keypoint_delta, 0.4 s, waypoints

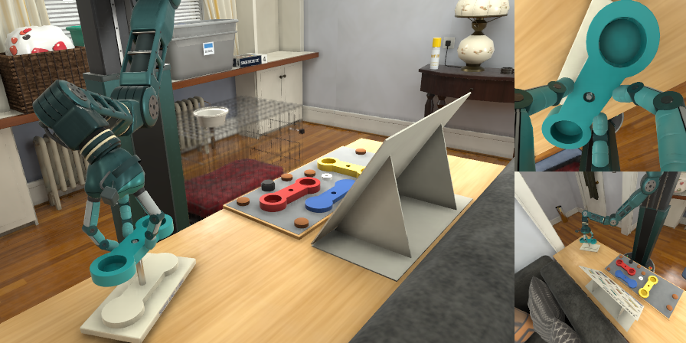R -243 372 622, 1 100 -2, -96 2 28, 45, tips 0 -42 152, 22 12 149, -21 12 150. Base. Camera 490, -2 38 92, 100 5 0

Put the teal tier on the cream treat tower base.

R505505498475502508504497500t500523493i502489499m500488498 B500500500
